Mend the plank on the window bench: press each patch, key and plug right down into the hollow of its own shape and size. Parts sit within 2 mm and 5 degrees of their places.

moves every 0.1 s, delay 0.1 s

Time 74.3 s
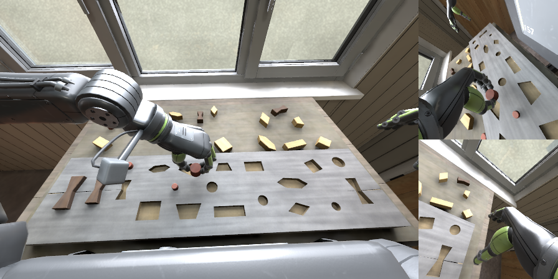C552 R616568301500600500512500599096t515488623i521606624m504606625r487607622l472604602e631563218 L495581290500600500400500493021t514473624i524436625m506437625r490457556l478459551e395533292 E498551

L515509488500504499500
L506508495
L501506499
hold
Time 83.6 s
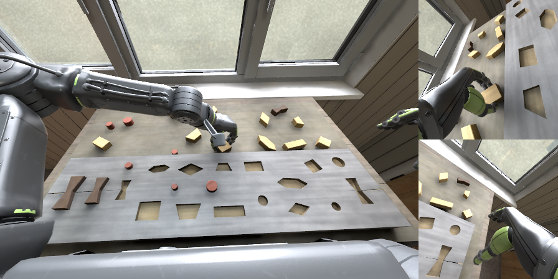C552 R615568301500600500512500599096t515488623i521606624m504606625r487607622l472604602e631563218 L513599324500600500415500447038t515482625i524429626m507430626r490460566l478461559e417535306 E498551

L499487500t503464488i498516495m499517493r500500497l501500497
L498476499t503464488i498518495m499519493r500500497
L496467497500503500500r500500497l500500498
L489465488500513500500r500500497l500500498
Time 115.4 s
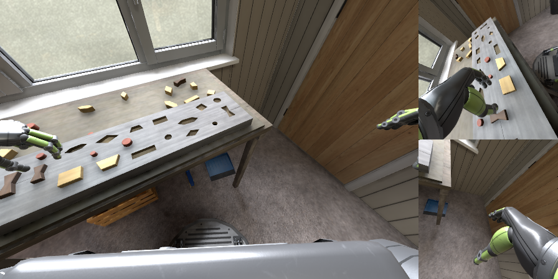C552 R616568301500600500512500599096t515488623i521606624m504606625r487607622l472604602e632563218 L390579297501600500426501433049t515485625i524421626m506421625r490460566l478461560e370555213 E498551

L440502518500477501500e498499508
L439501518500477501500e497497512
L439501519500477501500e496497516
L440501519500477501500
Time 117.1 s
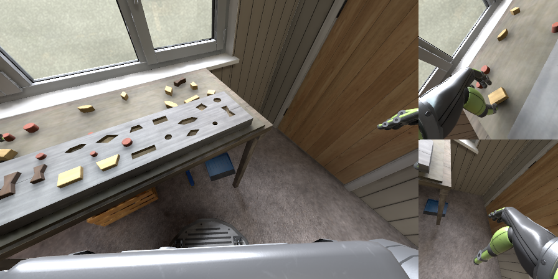C552 R616568301500600500512500599096t515488623i521606624m504606625r487607622l472604602e632563218 L326590314499600501499501400049t515485625i524421626m506421625r490460566l478461560e367552230 E498551

L501505501
L501511501t500496500i500506500m500505500
L501515501500499500500t500496500i500506500m500505500
L501516501t500495500i500506500m500505500
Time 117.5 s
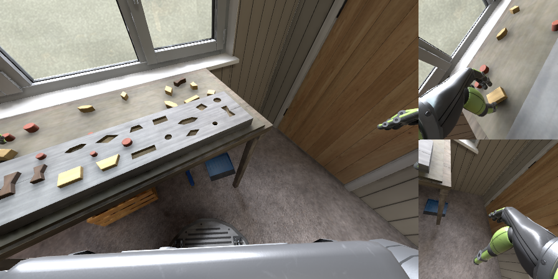C552 R616568301500600500512500599096t515488623i521606624m504606625r487607622l472604602e632563218 L327593315500600500499500400041t515482625i524426626m506426625r490460566l478461560e367552230 E498551

L501513501t500495500i500506500m500505500
L500509501t500495500i500506500m500505500
L500504501t500495500i500506500m500505500
Lt500499500i500501500m500506500
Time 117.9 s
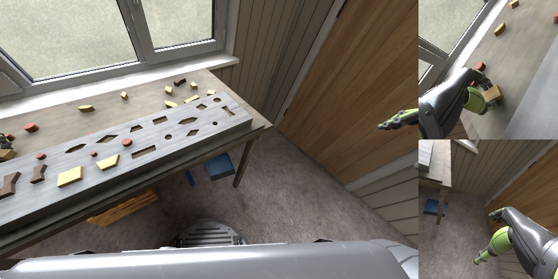C552 R616568301500600500512500599096t515488623i521606624m504606625r487607622l472604602e632563218 L327599315500600501500501400029t515477625i524433626m506432626r490460566l478461560e367553229 E498551

Lt501486497i499507498m500506498r500500499l501500499
Lt502473491i498513495m499511495r500500497l501500497
L500500501t504462485i498518493m499515492
L500495501t504464486r500500497l501500497
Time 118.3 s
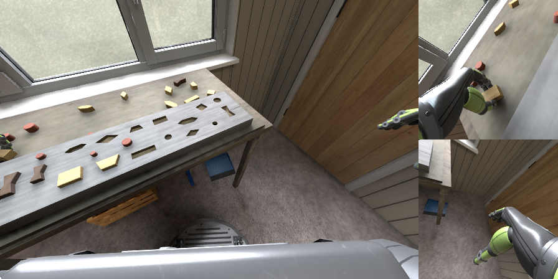C552 R616568301500600500512500599096t515488623i521606624m504606625r487607622l472604602e632563218 L327599315500600501500501400026t515475625i523434625m506434625r490460564l479461558e367553229 E498551

L501487501t504464486i498519494m499517493r500500497l501500497
L502475502
L505466503r500500497l500500498
L518464506499498499500r500499497l500500498
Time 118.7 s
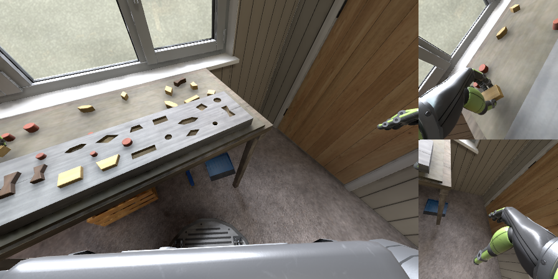C552 R616568301500600500512500599096t515488623i521606624m504606625r487607622l472604602e632563218 L327591315500600501500501400025t515474625i525435626m506434625r490460561l479461555e367552230 E498551

L532468509499496499500
L545479513499495500500r500499498l500499498
L554489515499494500500
L559496517500493500500
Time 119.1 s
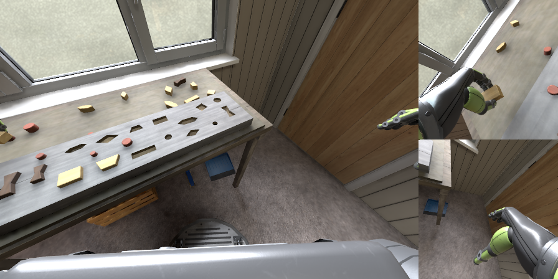C552 R616568301500600500512500599096t515488623i521606624m504606625r487607622l472604602e632563218 L340580318500600500505500400025t515475625i525435626m506434625r490459558l479461553e367552228 E498551

L560499517500493500500r499499499l500499499
L561500517500493499500
L561501518500493499500
L561501518500493500500i496519493r500498499l500499499
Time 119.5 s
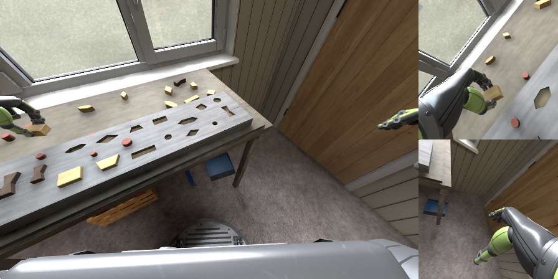C552 R616568301500600500512500599096t515488623i521606624m504606625r487607622l472604602e632563218 L369580326500600500517500401025t515475625i525435626m506434625r490458557l478459551e367551228 E498551

L560501517500493499500
L560500517500493499500e502497537
Re500497497 L560500518500493499500e505494544
L560500518500494499500e509493549
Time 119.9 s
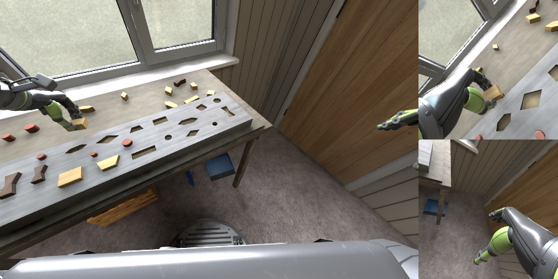C552 R616569301500600500512500599096t515488623i521606624m504606625r487607622l472604602e631563218 L396581333500600500527500404025t515475625i522434626m505434625r490457556l478458550e367552241 E498551

L560500517500493500500e514493554
L560500517500493500500
L560500517500493500500
L559501517500493499500
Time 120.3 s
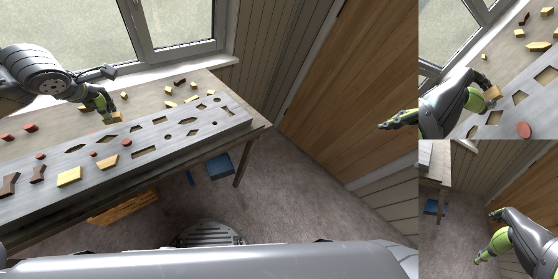C552 R616568301500600500512500599096t515488623i521606624m504606625r487607622l472604602e631562217 L422580341500600500537500407025t515475625i522434626m505434625r490457556l478458550e373548264 E498551

L557501516500494499500
L551503514500494500500e536492545
Re500502502 L544506512500495500500
L531509509500496500500
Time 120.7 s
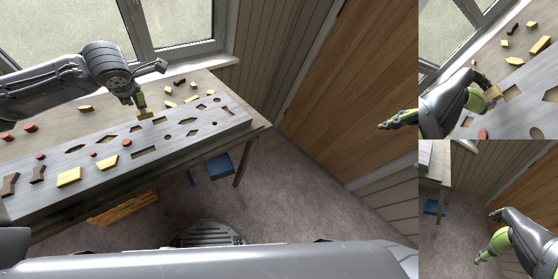C552 R616568301500600500512500599096t515488623i521606624m504606625r487607622l472604602e631562217 L446581347500600500545500411025t515475625i522434626m505434625r490457556l478458550e388545288 E498551

L518512505
L507509502
L501506501500500499500
L499503500
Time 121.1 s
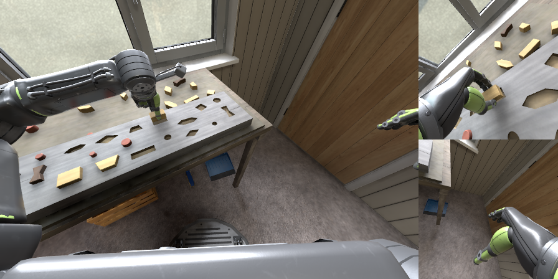C552 R616568301500600500512500599096t515488623i521606624m504606625r487607622l472604602e631563218 L454586349500600500548500412025t515475625i522434626m505434625r490457556l478458550e396546295 E498551

hold
hold
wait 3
L498499499t503464485
hold
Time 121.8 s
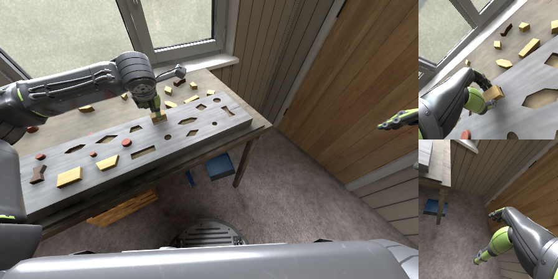C552 R616569301499600500512500599096t515488623i521606624m504606625r487607622l472604602e631563218 L454586349500600500548499412025t515475625i522434626m505434625r490457556l478458550e395546295 E498551

hold
hold
L498503501501499500500
L498506502502499499500
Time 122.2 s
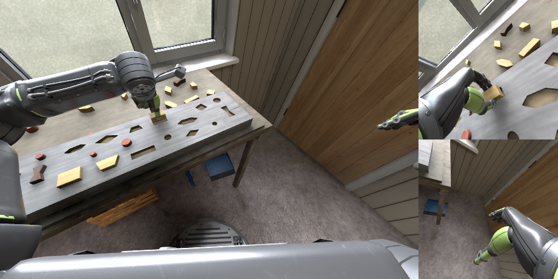C552 R616569301499600500512500599096t515488623i521606624m504606625r487607622l472604602e631563218 L454586349500600500548499412025t514474624i522434626m505434625r490457556l478458550e395546295 E498551

L498507502502500499500
L498507501501500500500
L499507500
L500508499
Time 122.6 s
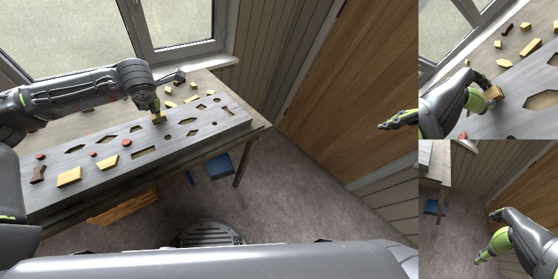C552 R616568301500600500512500599096t515488623i521606624m504606625r487607622l472604602e631563218 L453589350501600502549501413025t514474624i522434626m505434625r490457556l478458550e395548295 E498551

L500510499
L499513500
L499513500
hold
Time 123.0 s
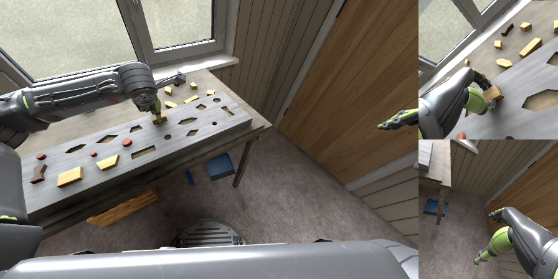C552 R616569301499600500512500599096t515488623i521606624m504606625r487607622l472604602e631563218 L453590350501600504549503413025t514475624i522435625m505435625r490457556l478458550e394549295 E498551

hold
L499514499t505462484i499520493m500517493
L499516499
L499517499
L500518499
hold
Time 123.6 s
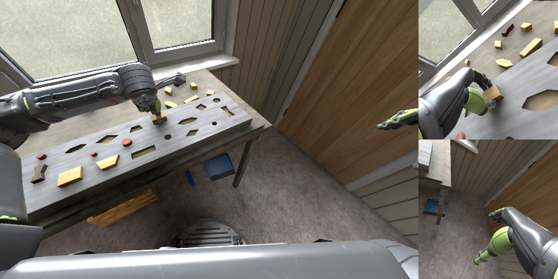C552 R616568301499600500512500599096t515488623i521606624m504606625r487607622l472604602e631563219 L453590351501600504549503413025t515475624i524436625m506435624r490457556l478458550e394550295 E498551

hold
L499511499
L499505499
L500500499
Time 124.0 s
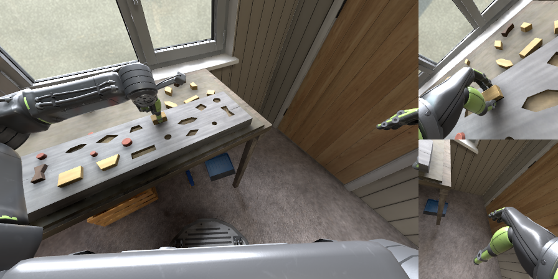C552 R616569301499600500512500599096t515488623i521606624m504606625r487607622l472604602e631563219 L453590351501600504549503413025t515475624i524436625m506435624r490457556l478458550e394549296 E498551

L500497499t504462485i497518494m500516494
L500495499
L500495499
Lt504464486m499517492
